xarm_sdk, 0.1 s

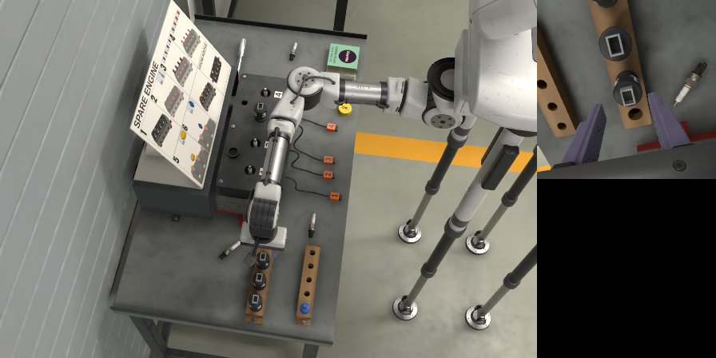R 648 379 118, 1 0 -100, 100 0 1, 46. Base. Camera 530 1017 1681, 8 -48 -87, -99 -16 0
arm.set_servo_cartesian([648.1, 379.3, 118.0, 179.6, -0.2, 90.0])
arm.set_gripper_position(354)
base.move(0.0, 0.0, 0.0)

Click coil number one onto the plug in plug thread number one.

arm.set_servo_cartesian([648.5, 378.5, 114.5, 179.8, -0.4, 90.0])
